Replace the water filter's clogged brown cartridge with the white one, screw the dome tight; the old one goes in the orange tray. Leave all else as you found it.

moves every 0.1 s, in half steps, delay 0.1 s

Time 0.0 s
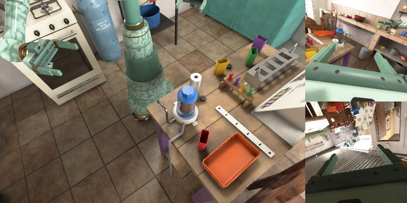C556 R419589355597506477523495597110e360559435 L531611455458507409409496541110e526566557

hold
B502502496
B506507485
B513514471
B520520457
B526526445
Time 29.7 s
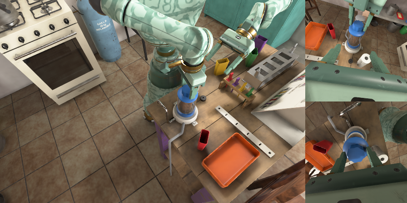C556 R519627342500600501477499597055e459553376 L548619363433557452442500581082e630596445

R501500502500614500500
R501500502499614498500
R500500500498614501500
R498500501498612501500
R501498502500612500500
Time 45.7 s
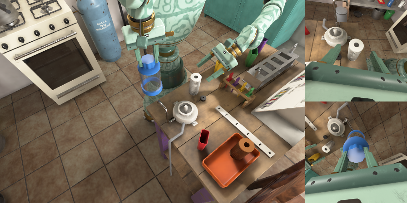C556 R486595350500600500403500475042e423528383 L540640375422557476470500595082e626602446

L477526493500500500494
L465536489
L460538488
L463532489
L472522493
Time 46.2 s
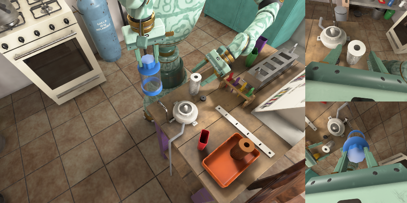C556 R485595350500600500403500475042e423528383 L534647373422557476470500595076e621608443

L484512495
L493506498
hold
hold
L501498502500500500460
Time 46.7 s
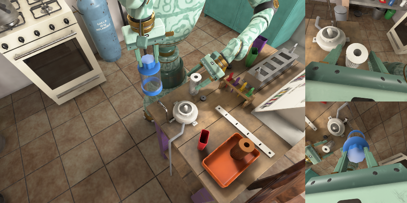C556 R486595350500600500403500475042e423528383 L529651372422557476470500595076e617611441

L501498502500500500460
L500498500500500500460
L500500500500500500460
L500500500500500500490
L499500503500500500490
L499500503500500500490
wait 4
L501478502
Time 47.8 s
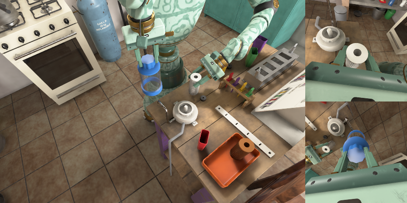C556 R485595350500600500403500475042e423528383 L529651372422557476470500595046e617611441

L501454502
L499430498
L496420493498498501500
L486426471500492500500
L477444444501484502500
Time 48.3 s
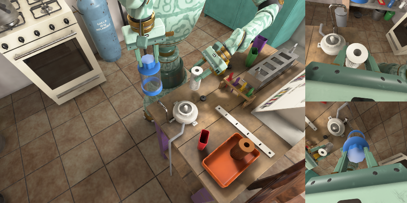C556 R486595350500600500403500475042e423528383 L529638371422557475469500595046e620607439

L466466419501478502500
L462486405498472501500
L460498401498470501500
L463502409498472501500
L473512431500480500500
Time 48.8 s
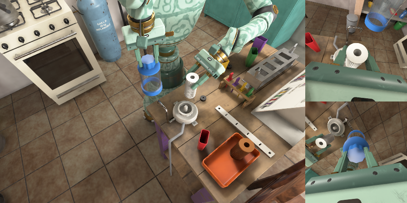C556 R485595350500600500403500475042e423528383 L521631350428557460451499587046e608611425

L483518457499486498500
L494514481
hold
hold
hold
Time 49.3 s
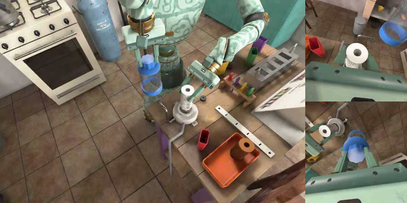C556 R486595350500600500403500475042e423528383 L516634340433557452442500581046e600613420

hold
L501504502
L503508501
L501510502
L500512500
L500512500
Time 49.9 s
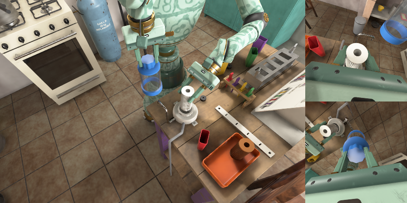C556 R485595350500600500403500475042e423528383 L516635340433557453442500581046e600614420

L501510502
L499510503
L499510503
L500510500
L500510500
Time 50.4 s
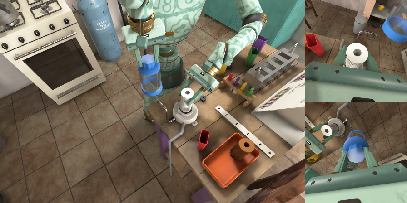C556 R485595350500600500403500475042e423528383 L516639340433557452442500581046e599615421

L501512502
L501510502
L500510500
L500510500
L501510502
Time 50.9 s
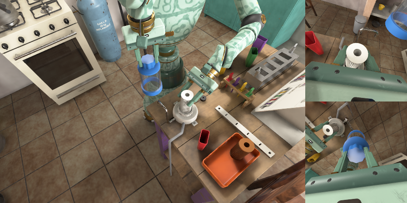C556 R485595350500600500403500475042e423528383 L516642340433557453442500581046e599615422

L501510502
L501510502
L500510500
hold
L500498500
